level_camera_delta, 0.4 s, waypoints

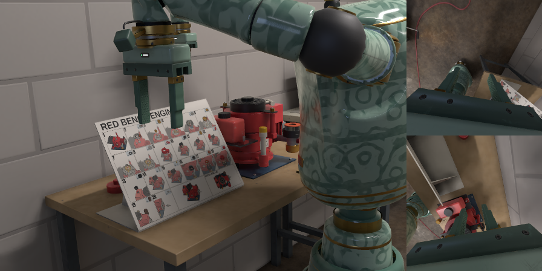R -75 151 1547, 0 100 0, -64 0 77, 34. L -80 151 748, 0 100 0, -79 0 62, 64. Base. Camera 1263, -1 24 97, 100 5 0

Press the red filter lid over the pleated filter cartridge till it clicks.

R500500500 L500500500 B543538538
